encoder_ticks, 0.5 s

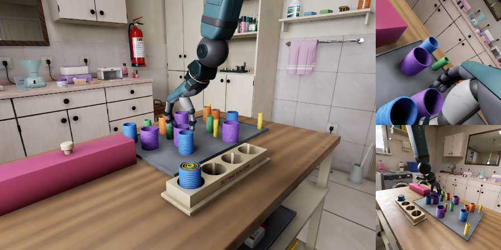R joints 0 64 99 -20 -11, 633 13 72, 1 -12 -99, 99 16 0, 60, tips 15 9 124, 24 84 126, 7 84 125. Torso joints 808. Camera 138 417 274, 72 -62 -30, -66 -75 -2
2043,2772,3177,1818,1922,60,15,9,124,24,84,126,7,84,125,808

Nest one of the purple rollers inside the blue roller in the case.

2043,2794,3164,1809,1922,43,15,18,124,24,75,126,6,75,126,808
